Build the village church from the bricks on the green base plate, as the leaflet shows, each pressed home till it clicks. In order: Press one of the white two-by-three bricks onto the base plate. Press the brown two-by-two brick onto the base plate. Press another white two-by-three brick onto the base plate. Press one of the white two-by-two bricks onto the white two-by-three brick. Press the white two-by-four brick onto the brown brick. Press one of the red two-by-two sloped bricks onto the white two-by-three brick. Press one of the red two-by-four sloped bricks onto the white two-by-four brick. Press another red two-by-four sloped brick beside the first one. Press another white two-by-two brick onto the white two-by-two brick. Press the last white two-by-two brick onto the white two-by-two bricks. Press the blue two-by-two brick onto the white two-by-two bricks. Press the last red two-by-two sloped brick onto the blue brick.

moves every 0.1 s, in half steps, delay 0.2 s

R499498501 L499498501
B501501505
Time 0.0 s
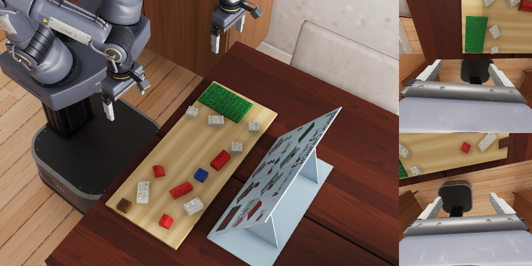C554 R455790492500600500437500422110e385701509 L527787554500600500437500423110e485704615

B505504519
B509508537
B513511552
B515513561
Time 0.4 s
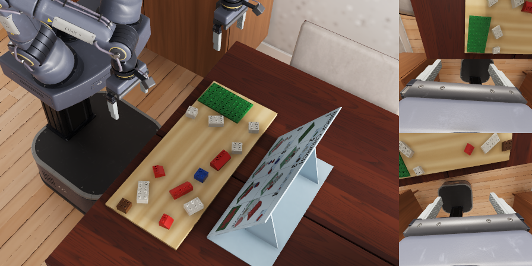C554 R460790494500600500440500420110e387701509 L530787558500600500440500420110e486704617

B516513564
B515513561
B512511552
B509508537
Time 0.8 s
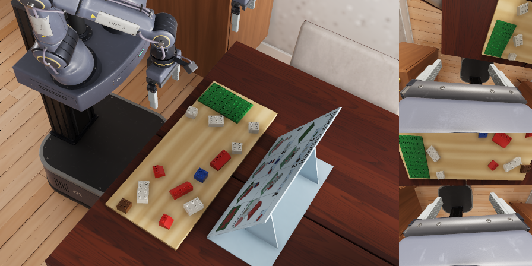C554 R485790506500600500455500411110e409701508 L542787582500600500455500411110e488704631

B505504520
R496500498
hold
hold
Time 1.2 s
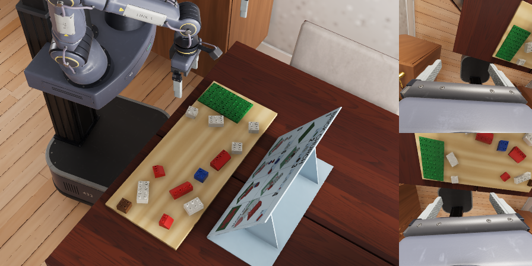C554 R497790515500600500463500407110e424700509 L547787596500600500463500407110e488704641

hold
R501520486500494500460
R501540465500486500460
R504550435500476500460
